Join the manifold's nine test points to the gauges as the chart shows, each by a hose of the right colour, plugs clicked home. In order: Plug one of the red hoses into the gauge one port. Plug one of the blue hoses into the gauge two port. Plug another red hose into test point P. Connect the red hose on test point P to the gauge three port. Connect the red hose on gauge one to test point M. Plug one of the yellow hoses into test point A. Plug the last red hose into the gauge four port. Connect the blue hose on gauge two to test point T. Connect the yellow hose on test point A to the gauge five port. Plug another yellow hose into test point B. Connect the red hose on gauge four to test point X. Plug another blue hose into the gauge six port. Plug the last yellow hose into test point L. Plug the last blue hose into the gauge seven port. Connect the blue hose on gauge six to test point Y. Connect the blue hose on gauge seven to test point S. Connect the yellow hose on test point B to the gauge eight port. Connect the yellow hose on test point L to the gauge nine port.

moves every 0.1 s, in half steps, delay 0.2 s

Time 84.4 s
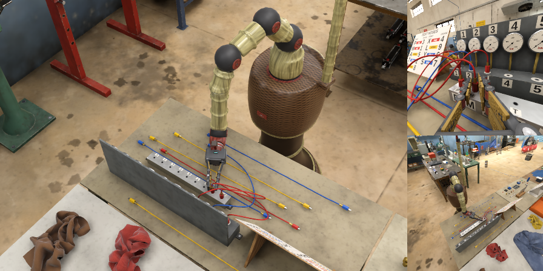C550 R490932541488508401401499512017e512824622

R504518502
R504512502
R502504500
R502498500
R500494500
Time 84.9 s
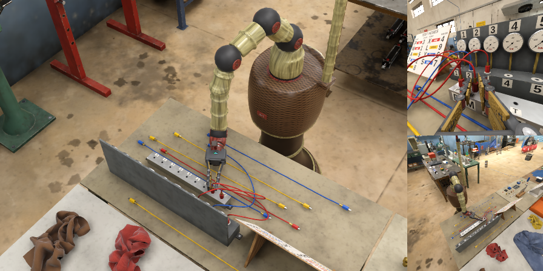C550 R490932541488508401401499512017e512825622

hold
hold
R502494504
hold
hold
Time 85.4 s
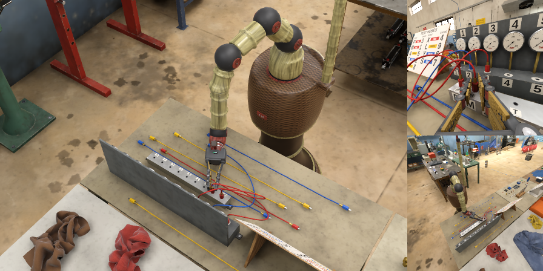C550 R490932540488511401401500512017e513822622

hold
R502494504500500500511
hold
hold
hold
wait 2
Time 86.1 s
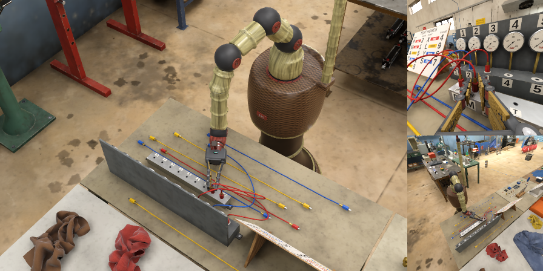C550 R490932540488511401401499512017e513822622

hold
hold
R502496510
R505492532500500498500
R509482558502498498500
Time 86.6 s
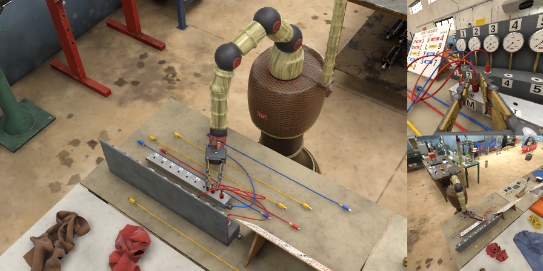C550 R490932541488511401401499512028e513822622

R512464582506492498500
R520448592512484498500
R530436585524470499500
R539436563534456501500
R541448537540448505500
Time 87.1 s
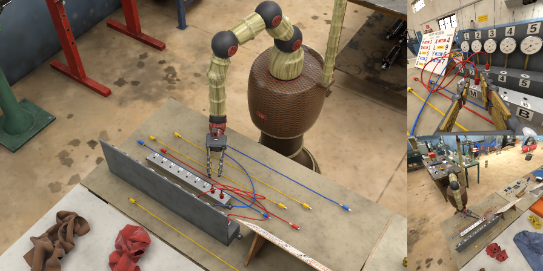C550 R493926557494517402400501506028e510811634

R544464515544444509500
R544472499544442513500
R544478491542442517500
R546480487539442523500
R548484483535440527500
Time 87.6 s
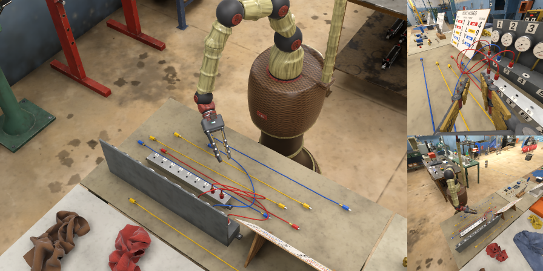C550 R505914566533551421408500462028e517783643

R550486479531438529500
R551490475529438531500
R551490473523438533500
R553492475517436534500
R555494475513434534500
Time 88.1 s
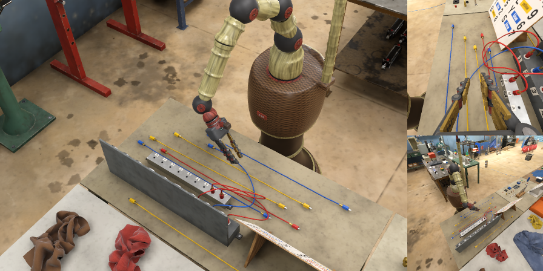C550 R518911562548581466441500419028e531772631

R555494475509432532500
R553496475503430530500
R551496475499430528500
R549496475495428526500
R549498475491426524500
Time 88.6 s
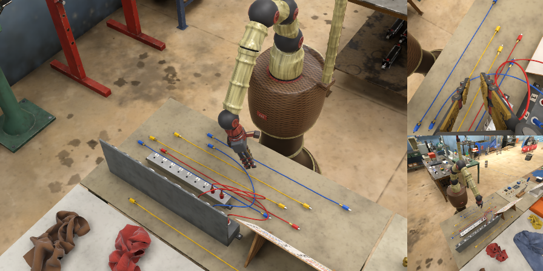C550 R533911555529596500500500400028e548769619

R547500475490426520500
R543502473490424516500
R539502471488424512500
R537502469488424508500
R535504469488422506500
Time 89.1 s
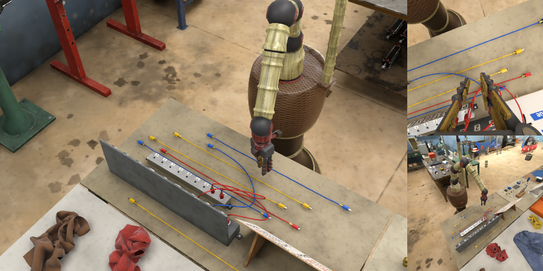C550 R546912547505600505565500424028e563768615

R533506467488420504500
R531508465490420502500
R529508463492422500500
R527512461492422500500
R525516459494420498500
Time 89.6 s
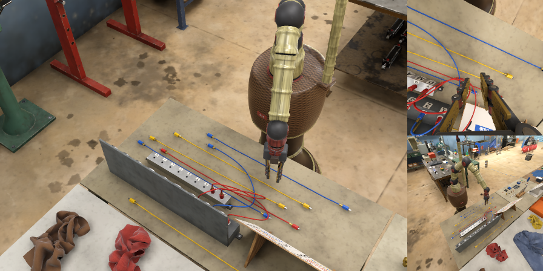C550 R556914538500600496599500489028e569770613

R527520457494420498500
R525530457496422498500
R523544461496428498500
R519552466496440498500
R512552482498462498500
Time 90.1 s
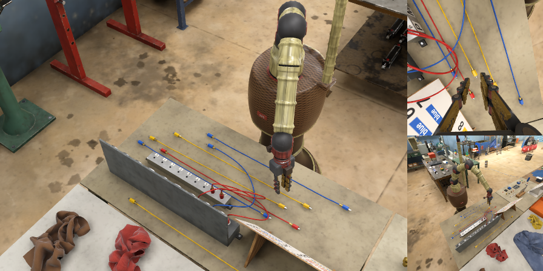C550 R563920525506600493580499560028e570778604

R506542494498482500500
R502520502
hold
hold
hold
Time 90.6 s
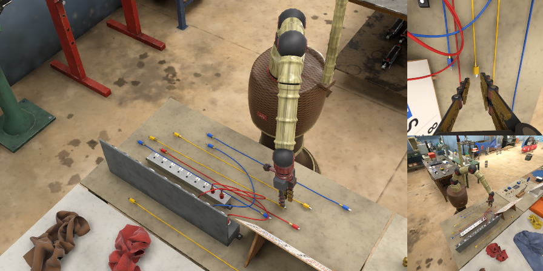C550 R566933520509599495557499582028e570788596

hold
R486512512
R475526523500498500500
R473534527
R477534521500498500500
